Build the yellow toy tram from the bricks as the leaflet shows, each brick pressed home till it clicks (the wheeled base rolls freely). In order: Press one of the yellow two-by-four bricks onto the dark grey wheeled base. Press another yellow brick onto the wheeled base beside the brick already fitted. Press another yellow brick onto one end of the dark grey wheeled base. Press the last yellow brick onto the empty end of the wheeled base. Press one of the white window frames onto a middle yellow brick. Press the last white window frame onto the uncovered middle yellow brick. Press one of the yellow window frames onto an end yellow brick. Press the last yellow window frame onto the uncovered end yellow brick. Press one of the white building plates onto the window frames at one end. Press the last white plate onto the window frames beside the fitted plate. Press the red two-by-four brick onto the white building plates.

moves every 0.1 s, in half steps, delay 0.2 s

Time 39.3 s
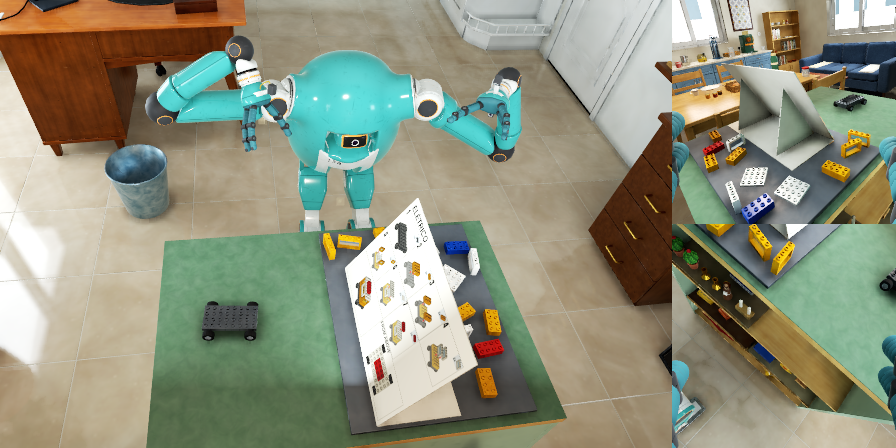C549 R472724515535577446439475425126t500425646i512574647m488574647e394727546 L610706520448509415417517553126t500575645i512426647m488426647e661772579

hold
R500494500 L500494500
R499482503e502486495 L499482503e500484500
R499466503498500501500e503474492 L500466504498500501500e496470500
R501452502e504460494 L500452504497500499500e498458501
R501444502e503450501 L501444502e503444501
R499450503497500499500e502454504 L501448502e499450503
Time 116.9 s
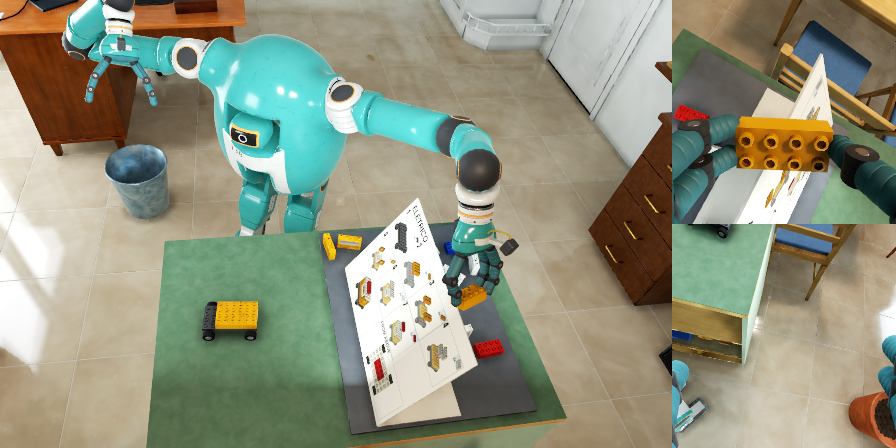C549 R382696511503577436409475466126t500425646i512574647m488574647e334700580 L573694378511589456415486450057t500537645i512463647m488463647e580677469

L393506509503544490500e484500483
L393506509502544488500
L393508509500544489500
L392510509500544489500
L394514511501544487500
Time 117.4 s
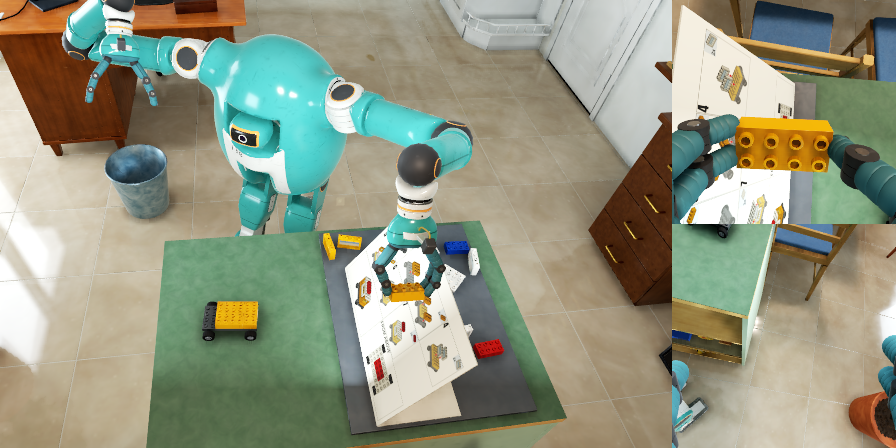C549 R382696511503577436409475466126t500425646i512574647m488574647e334700580 L544696381503590456401498489057t500537645i512463647m488463647e576677464

L396516510501544487500
L397522512504544488500
L398528514505544485500
L398534515505544485500
L402538518507544484500
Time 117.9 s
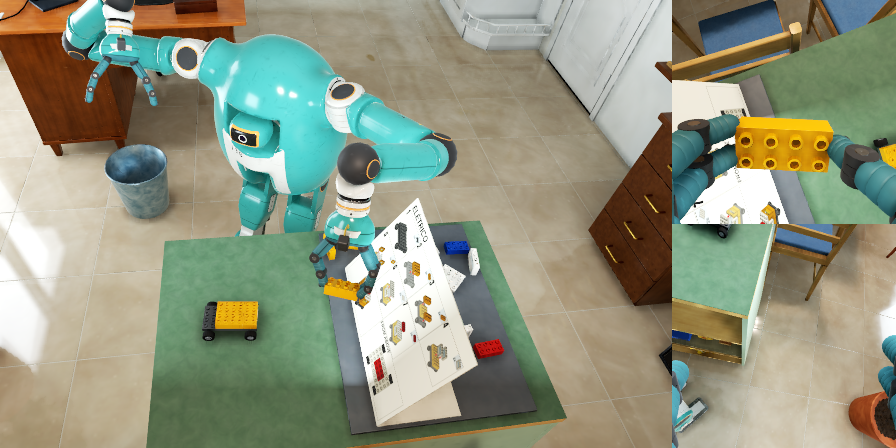C549 R382696511503577436409475466126t500425646i512574647m488574647e334700580 L514700384495590457405510531057t500537645i512463647m488463647e566680455

L404546519509544485500
L409550520511542485500
L411556521513542484500
L412560523514542486500
L417564523516542487500
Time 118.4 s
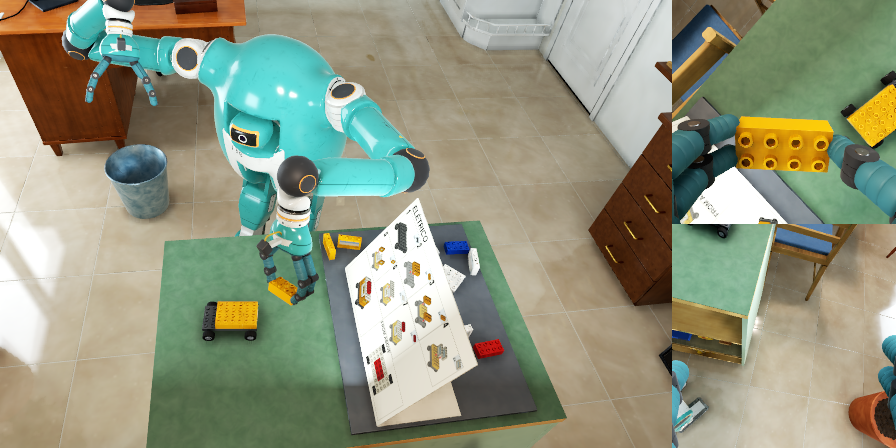C549 R382696511503577436409475466126t500425646i512574647m488574647e334700580 L487712389493594467428519567057t500537645i512463647m488463647e550684446

L419566524516542487500
L419568524517542489500
L419568524518542491500
L422568525518542491500
L426570526517538493500
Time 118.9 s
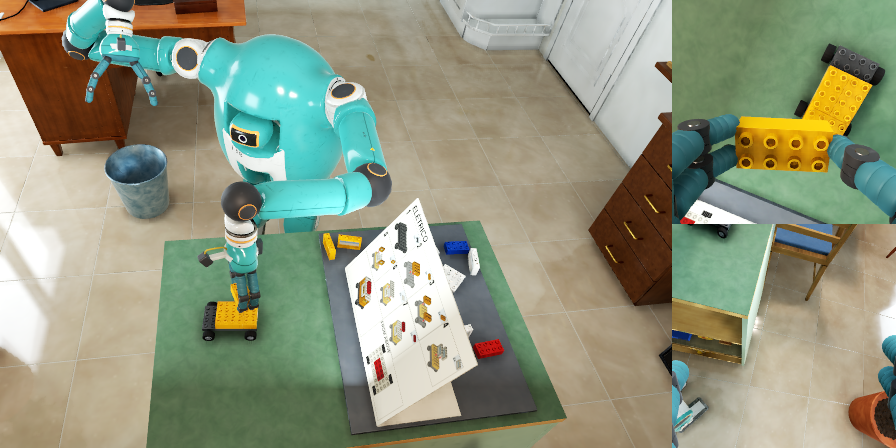C549 R382696511503577436409475466126t500425646i512574647m488574647e334700580 L464729396496599484463514592057t500537645i512463647m488463647e530691441

L436574528516530496500
L451574528510522498500
L469560525504512498500
L484546519502504499500
L491524510
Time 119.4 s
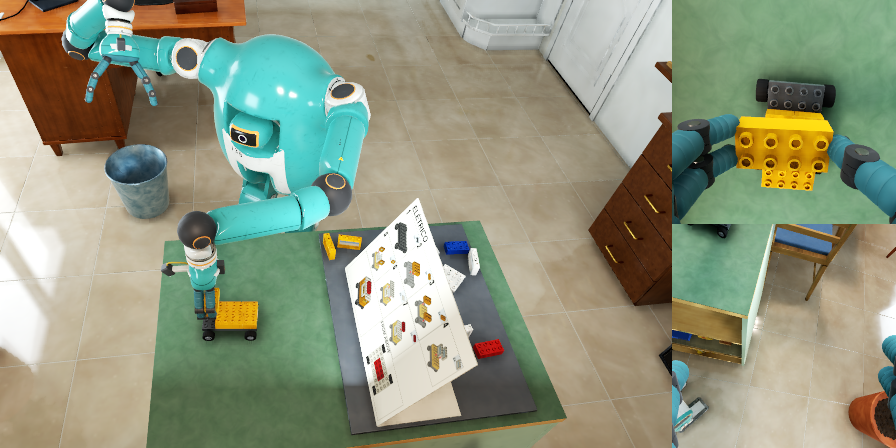C549 R382696511503577436409475466126t500425646i512574647m488574647e334700580 L446749404499600499495501600057t500537645i512463647m488463647e511699441

hold
hold
hold
hold
L499510498497500499500
L497522497
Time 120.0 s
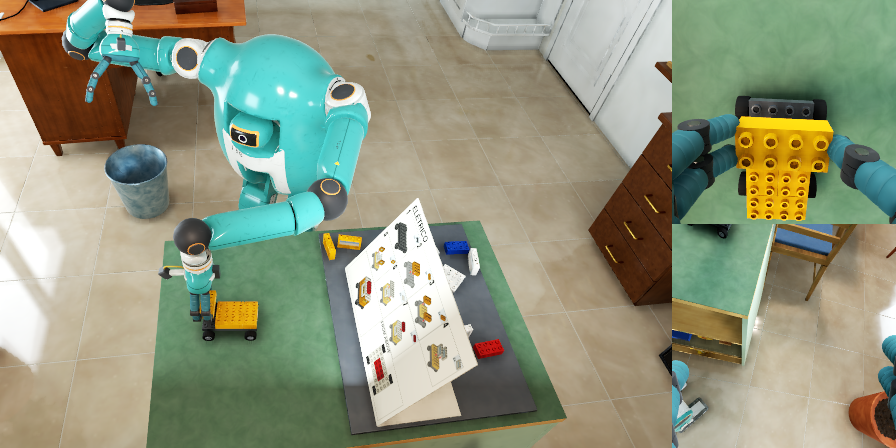C549 R382696511503577436409475466126t500425646i512574647m488574647e334700580 L444755406500600500497500600057t500537645i512463647m488463647e510703441

L497530499497502499500
L499532498
L500530500
L500522500
L500512500
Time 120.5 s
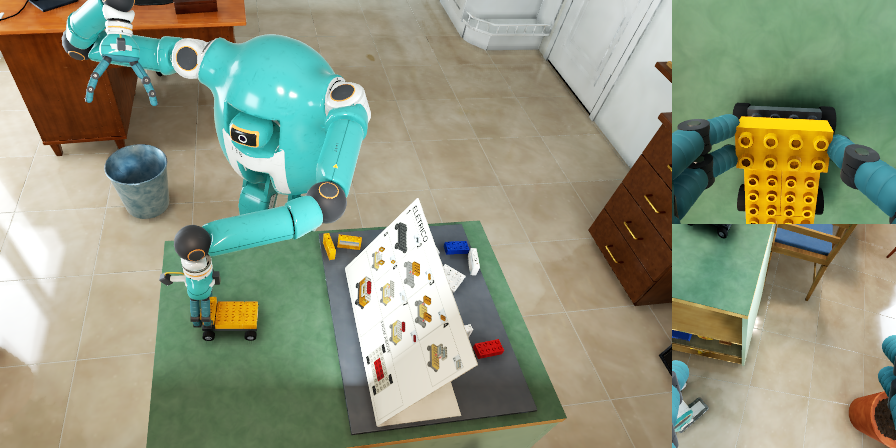C549 R382696511503577436409475466126t500425646i512574647m488574647e334700580 L443762406501600498497502600057t500537645i512463647m488463647e509705441

hold
hold
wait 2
L502502499501498497500
hold
hold
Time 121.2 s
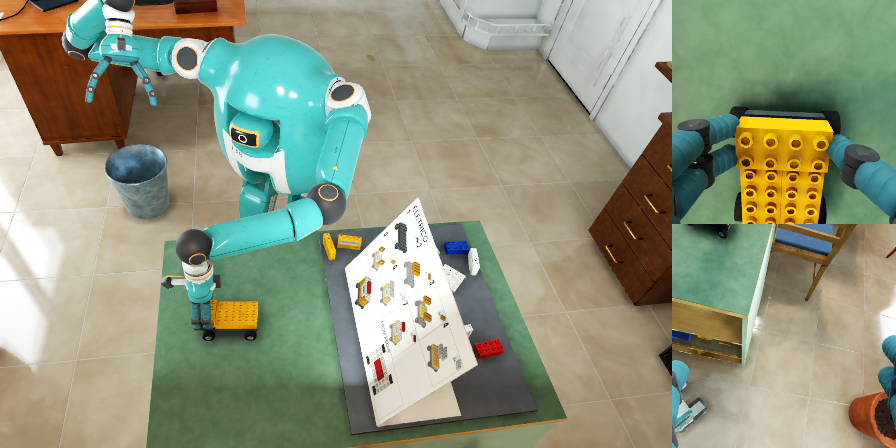C549 R382696511503577436409475466126t500425646i512574647m488574647e334700580 L443764406501600498497502600057t500537645i512463647m488463647e509707442

L500500500
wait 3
L500504500
L500508500499502503500
L500510500
L502510499
L502514499501500502500
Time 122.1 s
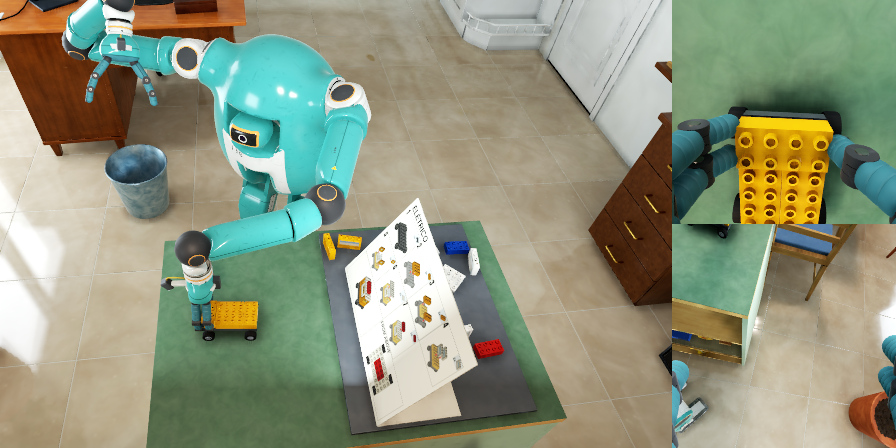C549 R382696511503577436409475466126t500425646i512574647m488574647e334700580 L443766406501600498497502600057t500537645i512463647m488463647e509707442

L502518499502500504500
L504522500500500504500
L504526500
L504530498
L502530499502500499500
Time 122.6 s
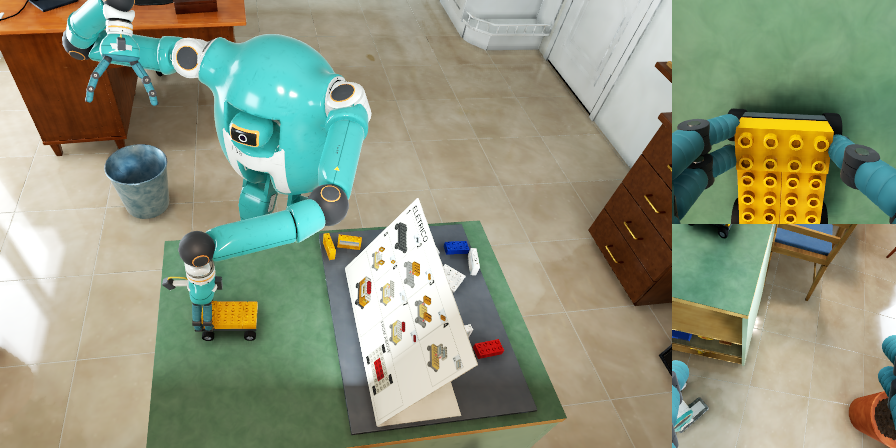C549 R382696512503577436409475466126t500425646i512574647m488574647e334700580 L443766406498600498497502600057t500537645i512463646m488463646e511708442

hold
hold
L504520498
L504512498501500497500
L502506499502500495500
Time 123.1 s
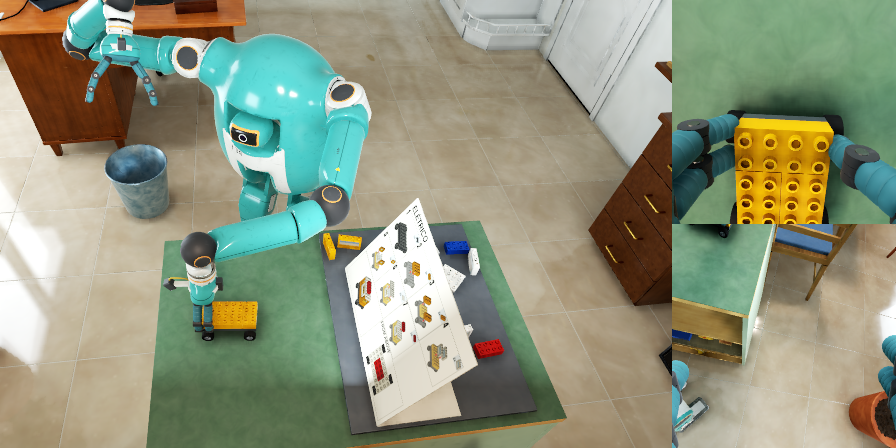C549 R382696512503577436409475466126t500425646i512574647m488574647e334700580 L443767406497600498497502600057t500537645i512462646m488463646e511709442

L502500499501500493500
hold
hold
hold
hold
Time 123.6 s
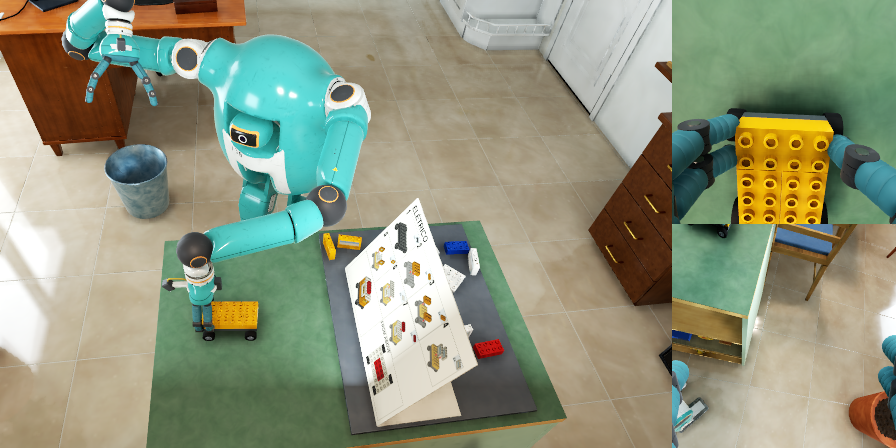C549 R382696511503577436409475466126t500425646i512574647m488574647e334700580 L444766406501600498497502600057t500537645i512463647m488463647e510708442

hold
hold
hold
L498504501
hold
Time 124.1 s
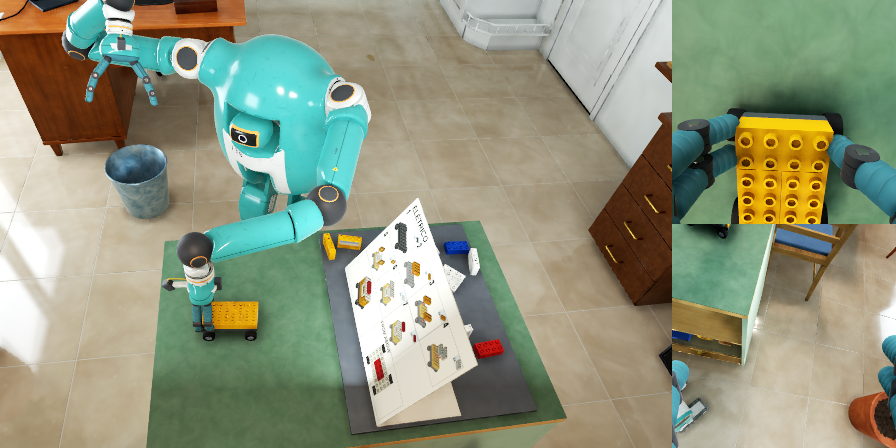C549 R382696511503577436409475466126t500425646i512574647m488574647e334700580 L444766406500600498497502600057t500537645i512463647m488463647e510708442

L501504502
hold
hold
hold
hold
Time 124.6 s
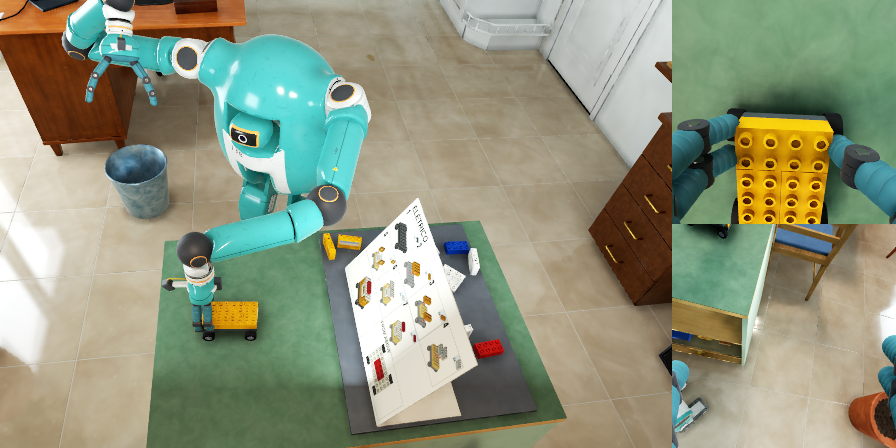C549 R382696511503577436409475466126t500425646i512574647m488574647e334700580 L444766406500600498497502600057t500537645i512463647m488463647e510708442

L500502500t500485497i500512498m500512498
Lt500500501i500501500m500501500
Lt500501500i500499500m500499500
L501500502t500502500i500498500m500498500
Lt500503499i500497500m500497500
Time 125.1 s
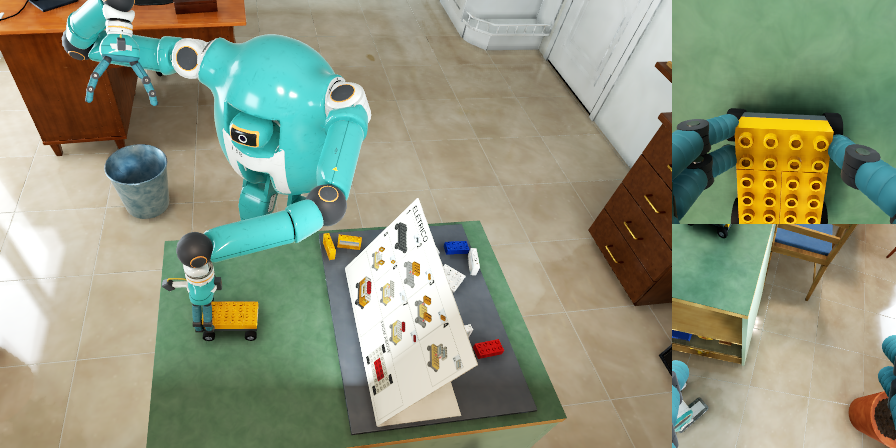C549 R382696511503577436409475466126t500425646i512574647m488574647e334700580 L444766406500600498497502600059t500538645i512462647m488462647e510708442

L500494500t500508500i500492500m500492500
L502474499500498500500t500508500i500492500m500492500
L507450497498496501500i500495500m500495500
L532434489494484500500
L559428480488472503500
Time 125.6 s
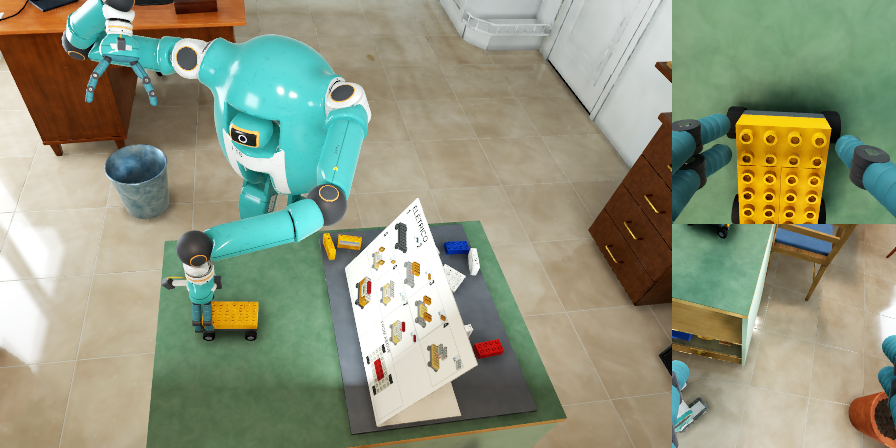C549 R382696511503577436409475466126t500425646i512574647m488574647e334700580 L444764406501600499497501600074t500546645i512454647m488455647e510707441

L576430475486464503500
L576438475487464505500
L547462483493478503500
L515488494498492501500
hold
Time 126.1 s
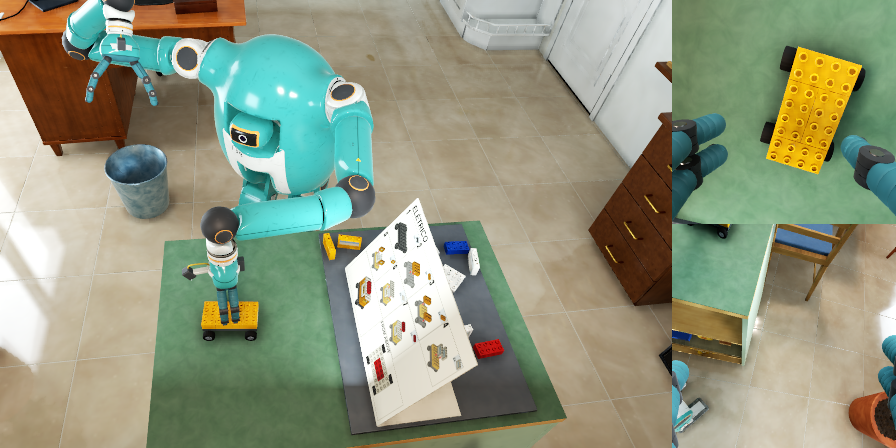C549 R382696511503577436409475466126t500425646i512574647m488574647e334700580 L459746401499599488472511595078t500548645i512453647m488453647e526698440

hold
L535472490494484502500t500495501i500504500m500504500
L571444478488466507500t500487501i500512500m500512500
L586432472485460510500i500512500m500512500
L584436472487462510500t500489500i500512500m500512500
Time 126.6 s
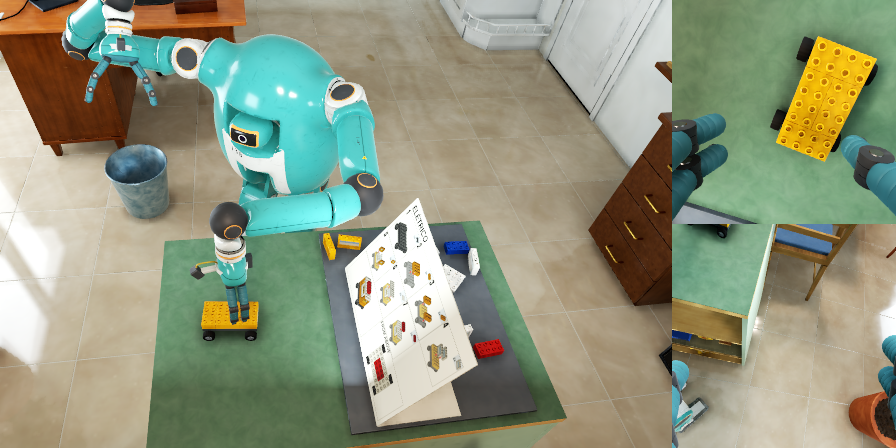C549 R382696511503577436409475466126t500425646i512574647m488574647e334700580 L463742399499599486464513592076t500547645i512454647m488454647e531696440

L582436473487462510500t500488500i500512500m500512500
L582434473486460512500t500488500i500512500m500512500
L585436474486460512500t500496499i500503500m500503500
L587440475488462513500t500486496i500511498m500511498
L589442475489460515500t500497499i500502499m500502499
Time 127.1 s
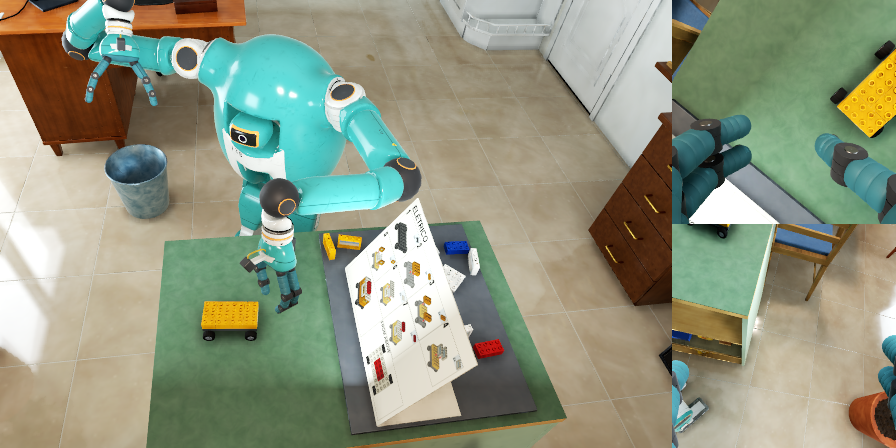C549 R382696511503577436409475466126t500425646i512574647m488574647e334700580 L487723391497596471431519570039t500528646i512472647m488472647e550688446

L592446476489458515500t500488497i500509498m500509498
L595452479491458515500t500504502i500499501m500499501
L596458482493458516500i500499501m500499501
L601464483493456516500
L604468484495454515500
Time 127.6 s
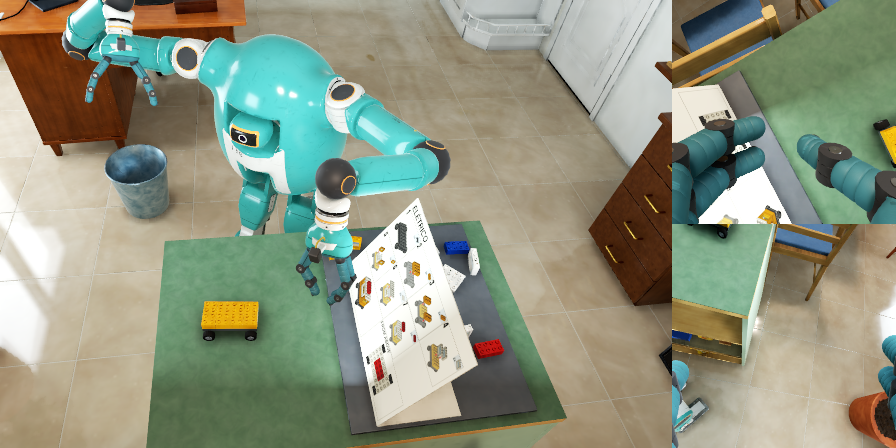C549 R382696511503577436409475466126t500425646i512574647m488574647e334700580 L511708384497591460408513536021t500517644i512480645m488480645e565682454

L604472486495454515500t500501500
L603480488497454514500
L607486491497454514500
L607488493497454514500
L608492495497452514500
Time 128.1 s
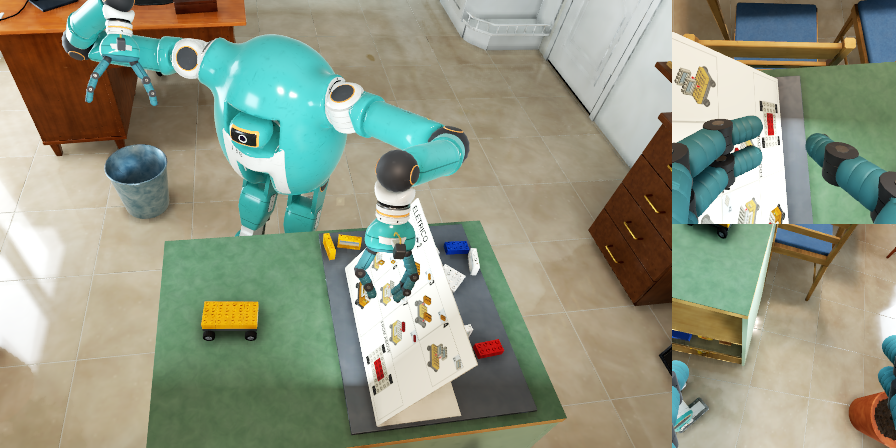C549 R382696511503577436409475466126t500425646i512574647m488574647e334700580 L540700380502589455400499493029t500524646i512478646m488478646e576679463

L608496495499452513500
L608498495498452512500
L606502496496452512500
L605506498497450514500
L602514502498448516500
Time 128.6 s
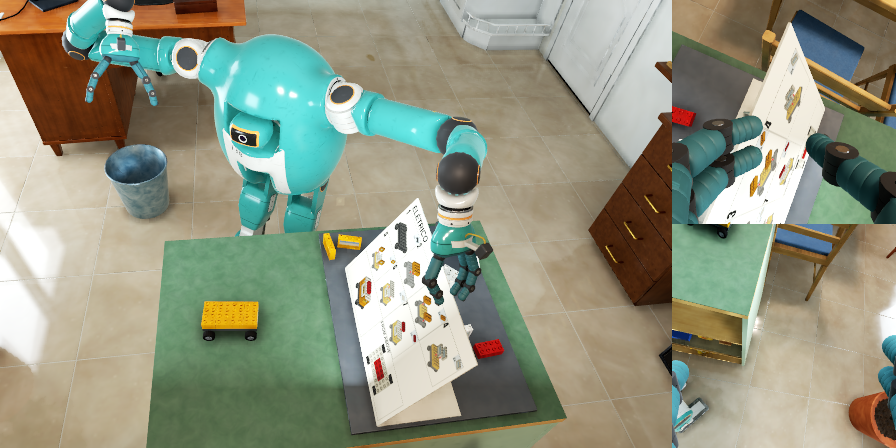C549 R382696511503577436409475466126t500425646i512574647m488574647e334700580 L570698379510589456414486451029t500524646i512478646m488478646e581677470

L592528508500448517500
L583540512503448518500
L568554518506446521500
L553566524509448522500
L534582530513452523500
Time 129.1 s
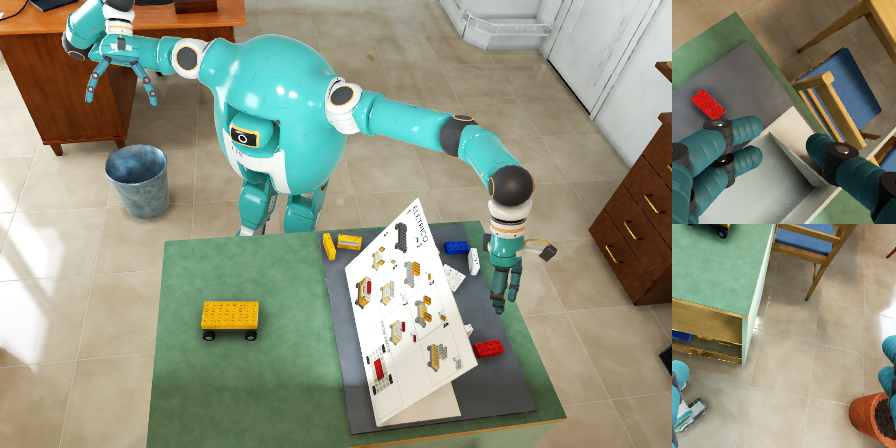C549 R382696511503577436409475466126t500425646i512574647m488574647e334700580 L597703380516591463451475417029t500524646i512478646m488478646e583678471

L516592534517454521500
L504598537519458520500
L496600538521460520500
L492600538522462517500
L486598536521466515500e503518497
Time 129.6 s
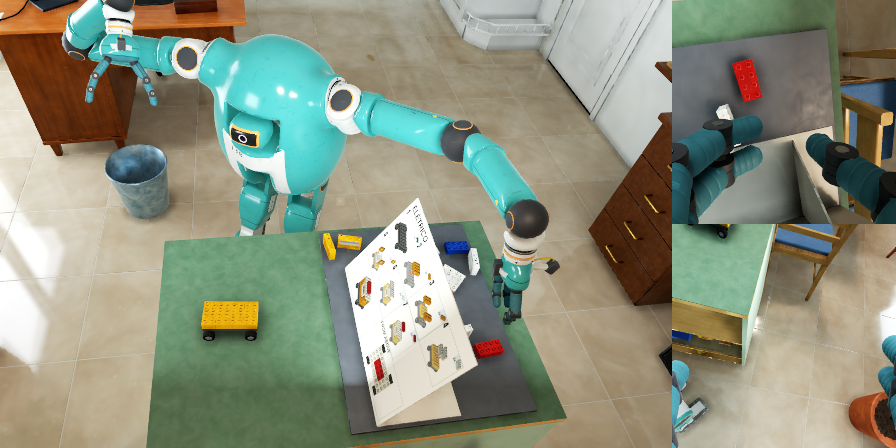C549 R382696511503577436409475466126t500425646i512574647m488574647e334700580 L605726389510598481498482402029t500524646i512478646m488478646e585683472

L479592532515474511500
L470580527509484507500
L469564524506492504500
L474542515503496501500
L483520507
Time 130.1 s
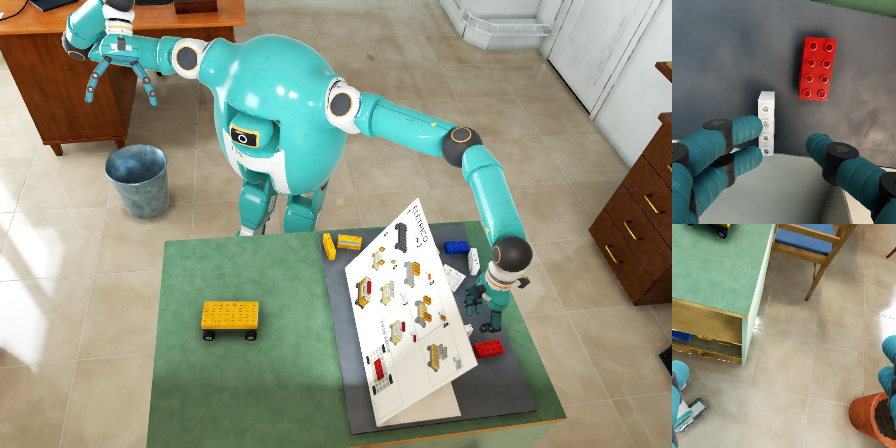C549 R382696511503577436409475466126t500425646i512574647m488574647e334700580 L600752399500600499527499404029t500524646i512478646m488478646e587687473

L494506502
hold
hold
hold
hold
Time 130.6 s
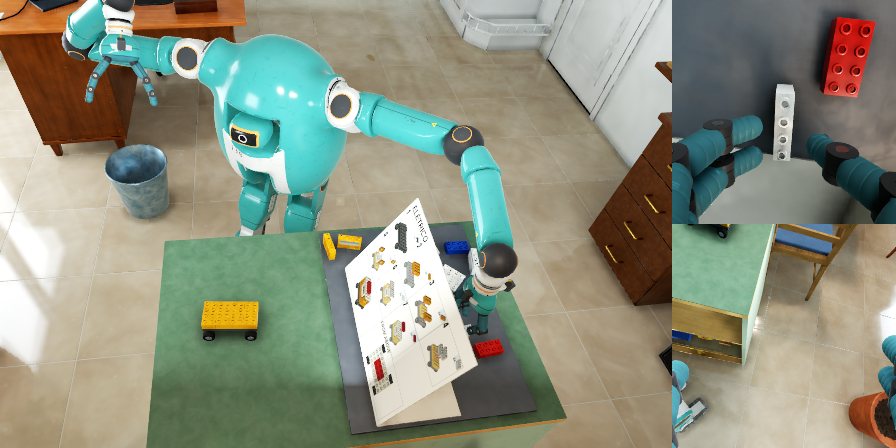C549 R382696511503577436409475466126t500425646i512574647m488574647e334700580 L596758401500600500528500404029t500524646i512478646m488478646e588687474

L499498498
hold
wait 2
L498512501
L496526500
L497536499
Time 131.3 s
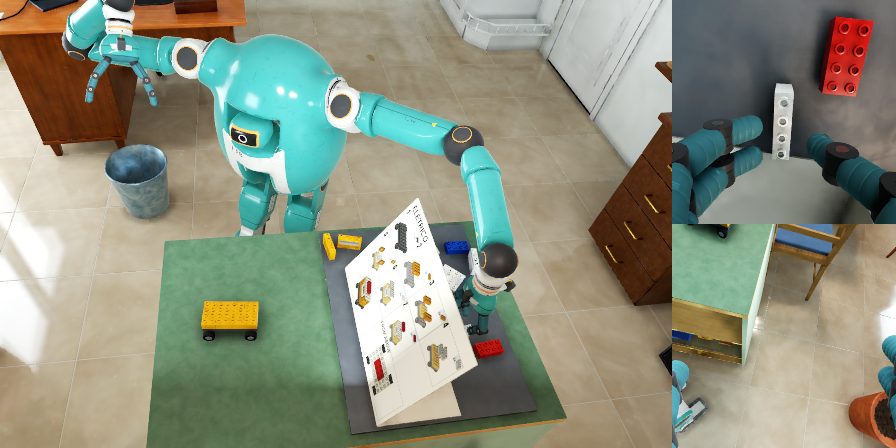C549 R382696511503577436409475466126t500425646i512574647m488574647e334700580 L596758401500600500528500404029t500524646i512478646m488478646e588687474

L498538501
L500530500
L500518500
L500508500
hold
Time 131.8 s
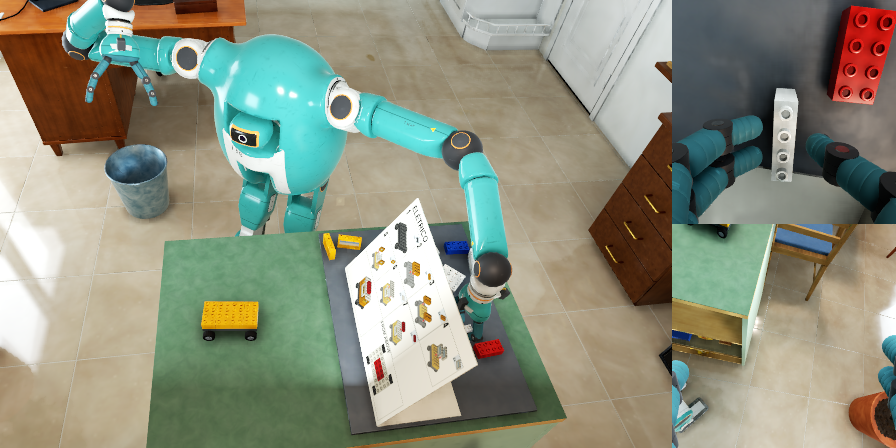C549 R382696511503577436409475466126t500425646i512574647m488574647e334700580 L595766401500600500528500404029t500524646i512478646m488478646e587690473

hold
hold
Lt500495500i500505500m500505500
hold
Lt500495500m500505500
Lt500495500i500505500m500505500
